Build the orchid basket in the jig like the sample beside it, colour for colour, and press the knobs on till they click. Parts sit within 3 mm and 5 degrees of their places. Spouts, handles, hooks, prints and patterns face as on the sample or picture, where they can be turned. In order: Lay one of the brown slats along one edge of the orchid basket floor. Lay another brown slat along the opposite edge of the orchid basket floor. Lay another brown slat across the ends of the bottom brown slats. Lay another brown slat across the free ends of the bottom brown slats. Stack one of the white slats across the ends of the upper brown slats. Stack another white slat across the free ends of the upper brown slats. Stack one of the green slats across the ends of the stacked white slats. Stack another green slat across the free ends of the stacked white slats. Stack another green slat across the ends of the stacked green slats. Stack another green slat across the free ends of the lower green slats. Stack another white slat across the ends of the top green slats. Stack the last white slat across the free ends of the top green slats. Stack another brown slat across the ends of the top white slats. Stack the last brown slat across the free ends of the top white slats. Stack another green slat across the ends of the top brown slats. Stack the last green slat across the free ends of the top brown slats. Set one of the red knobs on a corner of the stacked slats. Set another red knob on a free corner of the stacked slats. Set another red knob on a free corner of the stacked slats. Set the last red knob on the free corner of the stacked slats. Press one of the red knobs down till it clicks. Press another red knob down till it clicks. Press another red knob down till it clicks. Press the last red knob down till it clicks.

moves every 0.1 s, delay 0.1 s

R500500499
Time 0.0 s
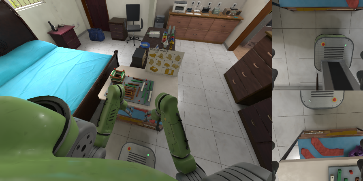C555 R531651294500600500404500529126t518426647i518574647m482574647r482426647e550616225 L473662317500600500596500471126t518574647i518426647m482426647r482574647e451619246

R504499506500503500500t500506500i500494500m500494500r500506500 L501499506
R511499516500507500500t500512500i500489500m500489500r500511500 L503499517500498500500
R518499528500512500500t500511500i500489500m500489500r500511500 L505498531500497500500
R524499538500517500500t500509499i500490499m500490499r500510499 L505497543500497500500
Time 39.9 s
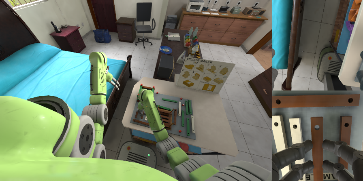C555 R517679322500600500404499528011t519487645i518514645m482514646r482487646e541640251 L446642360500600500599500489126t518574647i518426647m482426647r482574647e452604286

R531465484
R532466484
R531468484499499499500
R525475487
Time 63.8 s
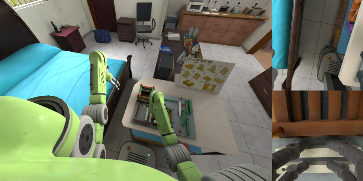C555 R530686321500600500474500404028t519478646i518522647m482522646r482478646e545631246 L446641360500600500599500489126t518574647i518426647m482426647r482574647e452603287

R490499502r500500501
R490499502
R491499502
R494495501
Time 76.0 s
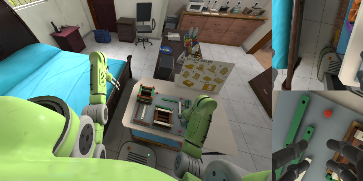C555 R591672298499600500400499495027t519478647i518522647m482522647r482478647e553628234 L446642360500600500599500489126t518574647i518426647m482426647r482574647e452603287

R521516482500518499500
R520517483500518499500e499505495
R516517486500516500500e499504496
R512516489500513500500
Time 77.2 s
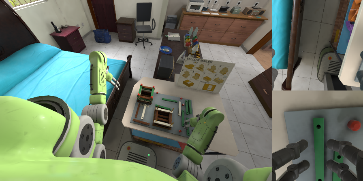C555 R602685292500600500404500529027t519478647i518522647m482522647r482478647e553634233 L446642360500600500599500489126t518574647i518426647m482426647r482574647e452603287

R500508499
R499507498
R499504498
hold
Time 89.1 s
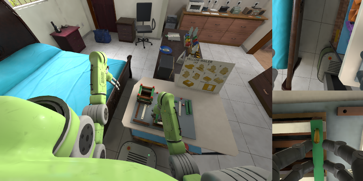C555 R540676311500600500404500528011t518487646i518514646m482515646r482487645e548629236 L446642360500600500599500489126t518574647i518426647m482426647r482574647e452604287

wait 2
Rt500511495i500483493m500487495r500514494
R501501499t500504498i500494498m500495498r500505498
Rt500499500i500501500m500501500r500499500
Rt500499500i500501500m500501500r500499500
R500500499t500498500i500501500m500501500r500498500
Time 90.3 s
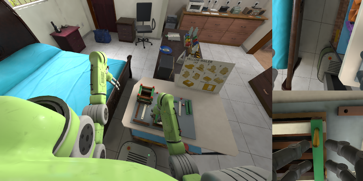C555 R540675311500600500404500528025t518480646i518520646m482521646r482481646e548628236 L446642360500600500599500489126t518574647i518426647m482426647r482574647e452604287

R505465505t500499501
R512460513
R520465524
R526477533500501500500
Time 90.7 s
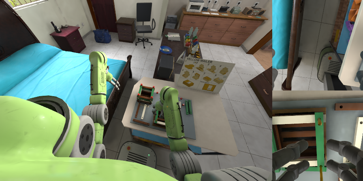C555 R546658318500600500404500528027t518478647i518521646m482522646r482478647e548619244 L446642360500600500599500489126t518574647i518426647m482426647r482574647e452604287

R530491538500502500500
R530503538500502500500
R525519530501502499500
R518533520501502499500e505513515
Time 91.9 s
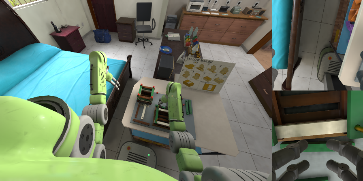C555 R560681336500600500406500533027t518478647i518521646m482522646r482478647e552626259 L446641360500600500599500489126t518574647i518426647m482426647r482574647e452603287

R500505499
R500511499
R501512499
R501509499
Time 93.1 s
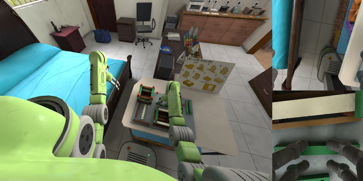C555 R563686344500600499406500533027t518478647i518521646m482522646r482478647e554625267 L446641360500600500599500489126t518574647i518426647m482426647r482574647e452603287

R508492494501491500500
R513494490500483500500
R509497493500472500500
R503499497500463500500
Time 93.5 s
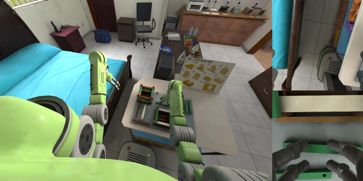C555 R566683342500600500400500508028t518478647i518522647m482522646r482478647e555625265 L446641360500600500599500489126t518574647i518426647m482426647r482574647e452603287

R501500499500459500500
R500499500500458500500
R500499499500458500500
R500499498501458500500
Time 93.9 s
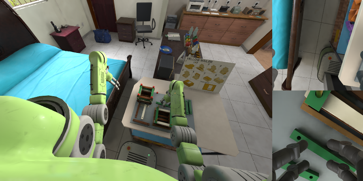C555 R566683342500600500411499455028t518478647i518522647m482522646r482478647e555623265 L446641360500600500599500489126t518574647i518426647m482426647r482574647e452603287

R500499499501458500500
R500499499500459500500
R500499499500467499500e500493501
R500500499500477500500
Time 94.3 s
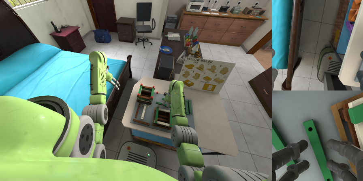C555 R566684341500600500457500410028t518478647i518522647m482522646r482478647e555621265 L446642360500600500599500489126t518574647i518426647m482426647r482574647e452604287

R500500499500488500500
hold
hold
R498501500
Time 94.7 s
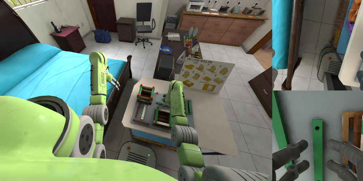C555 R566684341500600500467500406028t518478647i518522647m482522646r482478647e555621265 L446642360500600500599500489126t518574647i518426647m482426647r482574647e452604287

R495504500
R496507500
R499508500
R500508499
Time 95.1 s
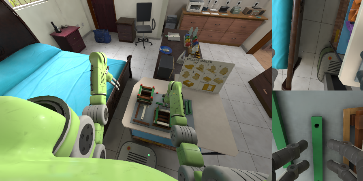C555 R565687342500600500467500406028t518478647i518522647m482522646r482478647e554622266 L446642360500600500599500489126t518574647i518426647m482426647r482574647e452604287

R500507499
R500504499
R500501499501500500500
hold
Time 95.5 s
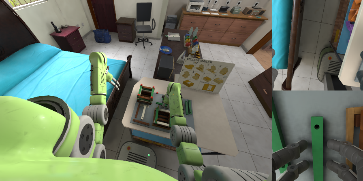C555 R565689342500600500467500406028t518478647i518523647m482522646r482478647e554623265 L446642360500600500599500489126t518574647i518426647m482426647r482574647e452604287

Ri500499500
Rt500504500i500497500m500498501r500503500
Rt500506500i500494500m500496501r500505500
Rt500506500r500505500
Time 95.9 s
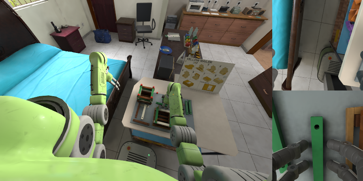C555 R565689342500600500467500406024t518482647i518522647m482520647r482480647e554623266 L446642360500600500599500489126t518574647i518426647m482426647r482574647e452604287

Rt500505500m500494500r500505500
R500501500i500493500m500494500r500505500
hold
R500501500i500492499m500499500r500501500
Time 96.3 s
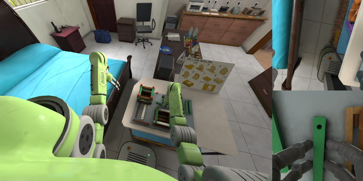C555 R565689342500600500467500406019t518486647i518521648m482516648r482485647e554623266 L446642360500600500599500489126t518574647i518426647m482426647r482574647e452604287

R500501500t500504498i500492497m500494497r500505498
R500498500t500507497i500488495m500489495r500511496
R500487500t500507497i500490496m500488496r500511496
R500474498i500492497m500490497
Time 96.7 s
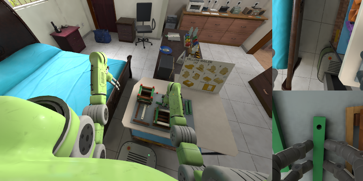C555 R565687342500600500467500406013t518488646i518516646m482514646r482486647e554622265 L446642360500600500599500489126t518574647i518426647m482426647r482574647e452604286

R499462492i500492497m500489496r500511496
R499454485
R498454478500498500500
R497459473499495500500
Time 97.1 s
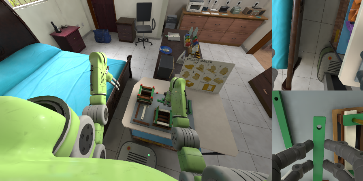C555 R564667335500600501469501405013t518488646i518516646m482514647r482486647e553617260 L446642360500600500599500489126t518574647i518426647m482426647r482574647e452604287

R497468474499495500500
R498479479499496500500
R499490488
R500497496
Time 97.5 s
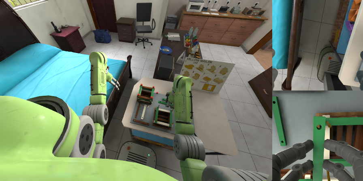C555 R563659329500600501474501404013t518488646i518516646m482514647r482486647e552613253 L446642360500600500599500489126t518574647i518426647m482426647r482574647e452604287

hold
hold
hold
R500499498
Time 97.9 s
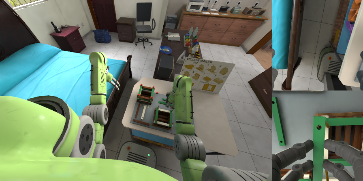C555 R563659328500600500474500404013t518488646i518516646m482514647r482486647e552613253 L446642360500600500599500489126t518574647i518426647m482426647r482574647e452604287

R500499497
hold
R500500498
hold
hold
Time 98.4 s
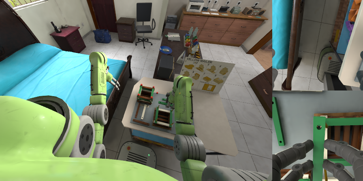C555 R563659328500600500474500404013t518488646i518516646m482514647r482486647e552613253 L446642360500600500599500489126t518574647i518426647m482426647r482574647e452604287

hold
R498499495500498500500
R496500491500495500500
R495502490
R496504491500498501500
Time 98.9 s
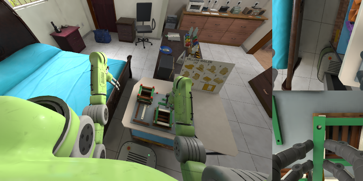C555 R561660325500600500478500402013t518488646i518516646m482514647r482486647e552614250 L446642360500600500599500489126t518574647i518426647m482426647r482574647e452604287

R498505495
R500507498
R500511499
R500516499
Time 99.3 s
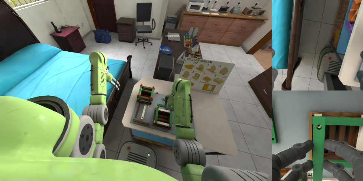C555 R561662324499600500479500402013t518488646i518516646m482514647r482486647e552616249 L446642360500600500599500489126t518574647i518426647m482426647r482574647e452604287

R500522499
R500526499
R500523498e500515499
R500516498e500513499 Le500500501
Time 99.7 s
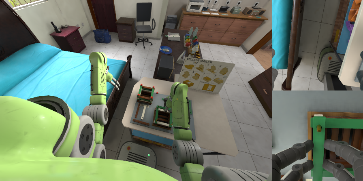C555 R561672324499600500479500402013t518488646i518516646m482514647r482486647e551621248 L446642360500600500599500489126t518574647i518426647m482426647r482574647e452604287

R500508499
Rt500507498i500493498r500512495
hold
Rt500507497i500492497m500488495
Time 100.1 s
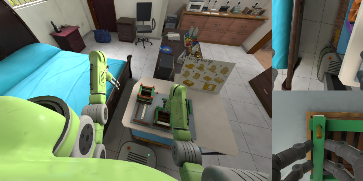C555 R561674325499600500479500402013t518488646i518517646m482514647r482486646e551621248 L446641360500600500599500489126t518574647i518426647m482426647r482574647e452603287

Rt500505498i500494498m500491497r500509497
R500501498t500502499i500498499m500497499r500503499
Rt500499500i500501500m500501500r500499500
Rt500498500i500501500m500501500r500499500
Rt500498500i500502500m500502500r500498500
Rt500498500i500503500m500502500r500498500
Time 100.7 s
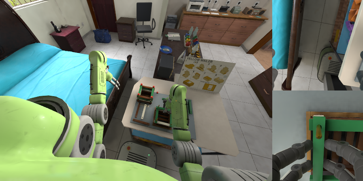C555 R561674324499600500479500402017t518485646i518519646m482517647r482484647e551621248 L446641360500600500599500489126t518574647i518426647m482426647r482574647e452603287

R501498499t500493500i500506500m500505500r500494500
R501495499t500493500i500504500m500505500r500494500
R500491499i500502500r500496500
R500484499i500499500
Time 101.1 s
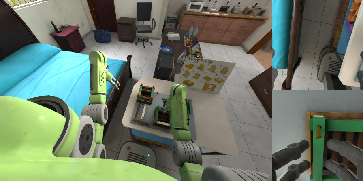C555 R561671324499600500479500402029t518478646i518523646m482521647r482478647e551621248 L446641360500600500599500489126t518574647i518426647m482426647r482574647e452603287

R501477500i500499500
R505470504
R508467509
R514476517
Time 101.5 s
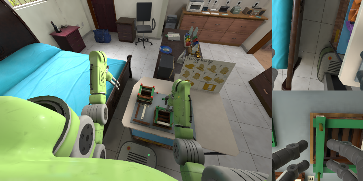C555 R563659328499600501479500402028t518478646i518522646m482522647r482478647e552615252 L446641360500600500599500489126t518574647i518426647m482426647r482574647e452603287

R520491525
R525507530
R526518532500501499500
R526524531
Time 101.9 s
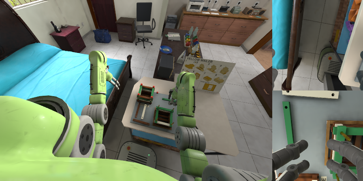C555 R573662339500600499478499402028t518478646i518522646m482522647r482478647e557612265 L446641360500600500599500489126t518574647i518426647m482426647r482574647e452603287

R524528529
R521531526
R518531522
R512527514502501500500
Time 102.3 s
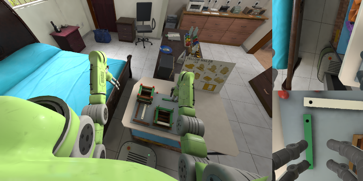C555 R583676351500600499478499403028t518478646i518522646m482522647r482478647e562614277 L446641360500600500599500489126t518574647i518426647m482426647r482574647e452603286

R505521506
R502512501
hold
hold
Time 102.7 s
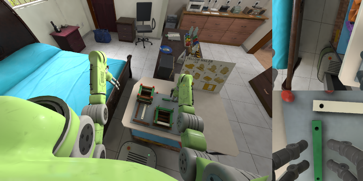C555 R584681352500600500477500403028t518478646i518522646m482522647r482478647e563615278 L446641360500600500599500489126t518574647i518426647m482426647r482574647e452603286

hold
hold
hold
R500500499
R500500500
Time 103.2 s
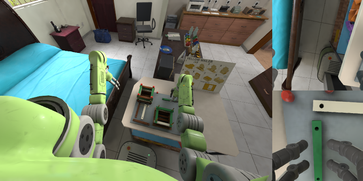C555 R584681352500600500477500403028t518478646i518522646m482522647r482478647e563615278 L446641360500600500599500489126t518574647i518426647m482426647r482574647e452603286

hold
hold
hold
R496506499
R493512500
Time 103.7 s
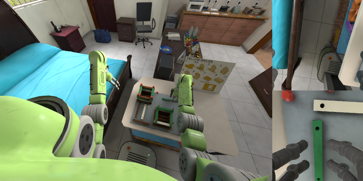C555 R583682353500600500477500403028t518478646i518522646m482522647r482478647e563616278 L446641360500600500599500489126t518574647i518426647m482426647r482574647e452603286

R495512500
R498509499
R500508499
R500507499
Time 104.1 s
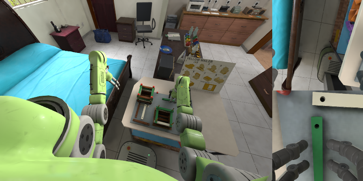C555 R582687353500600500477500403028t518478646i518522646m482522647r482478647e562617278 L446641360500600500599500489126t518574647i518426647m482426647r482574647e452603286

R500504499
hold
hold
R499501499t500505500i500495500m500495500r500505500
hold
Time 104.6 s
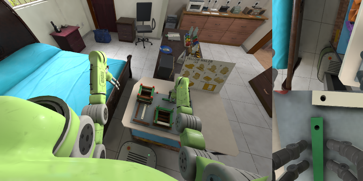C555 R582688353500600500477500403026t518479646i518521646m482522647r482479647e562618279 L446641360500600500599500489126t518574647i518426647m482426647r482574647e452603287

Rt500505500i500495500r500505500
R499501499t500505500i500495500m500494500r500505500
Ri500496500r500504500
Rm500494500
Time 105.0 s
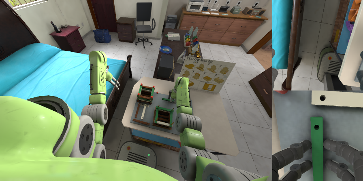C555 R582688353500600500477500403015t518485647i518516647m482520647r482484647e562617279 L446641360500600500599500489126t518574647i518426647m482426647r482574647e452603287

R499500500t500503499i500495498m500494498r500504498
R499498499t500509496i500486494m500484494r500513494
R500488499t500515493i500478490m500480491r500520490
R500475498t500514494m500483493r500519492
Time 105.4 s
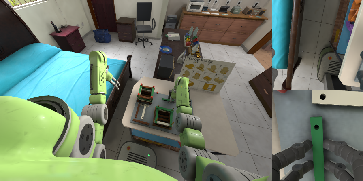C555 R581686353500600500477500403012t518487646i518514646m482515646r482487645e562617278 L446641360500600500599500489126t518574647i518426647m482426647r482574647e452603286

R498461494m500483493
R495454488500501500500t500514494i500479490m500482492r500519492
R491453480
R487458472i500479491m500483493r500518492
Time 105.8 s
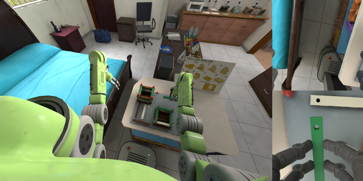C555 R579668349500600501476501403011t518487646i518514646m482515646r482488646e560613273 L446641360500600500599500489126t518574647i518426647m482426647r482574647e452603286

R483467464499501500500
R481476458t500513494i500480491r500517492
R479485454
R477492452e488499457
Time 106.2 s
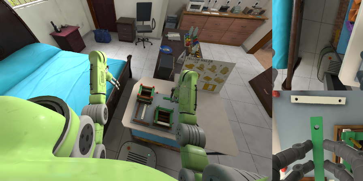C555 R571657332500600502475502403011t518487646i518514646m482515646r482488646e555613257 L446641360500600500599500489126t518574647i518426647m482426647r482574647e452602287

R477497452499501501500e489502457
R477499452e490506457
R478501452e491511459 Le500500501
R479502455498501500500e493509461 Le500498500
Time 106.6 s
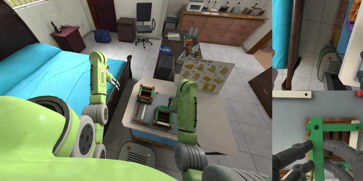C555 R561656312500600502474502403011t518487646i518514646m482515646r482488646e550616238 L446641360500600500599500489126t518574647i518426647m482426647r482574647e452603287

R484505465
R489506477
R495505488
hold
